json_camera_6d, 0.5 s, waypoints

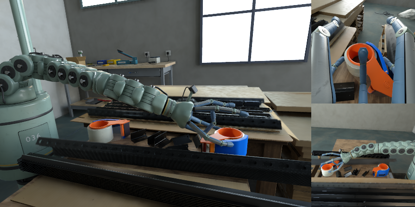R 240 92 629, 93 37 0, -34 86 -38, 124, tips 0 -100 191, 95 -31 192, 38 52 192, 23 -32 116, -59 -19 192. Camera 352, -5 -96 -27
{"arm": {"position": [0.240, 0.092, 0.629], "rotation": [0.141, -0.348, -0.927, -0.341, 0.862, -0.375], "gripper": 0.124, "thumb": [0.000, -0.100, 0.191], "index": [0.095, -0.031, 0.192], "middle": [0.038, 0.052, 0.192], "ring": [0.023, -0.032, 0.116], "little": [-0.059, -0.019, 0.192]}}

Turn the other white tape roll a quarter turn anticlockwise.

{"arm": {"position": [0.238, 0.092, 0.631], "rotation": [0.165, -0.349, -0.922, -0.324, 0.864, -0.385], "gripper": 0.120, "thumb": [0.000, -0.100, 0.192], "index": [0.095, -0.031, 0.192], "middle": [0.035, 0.048, 0.191], "ring": [0.023, -0.032, 0.116], "little": [-0.053, -0.017, 0.192]}}
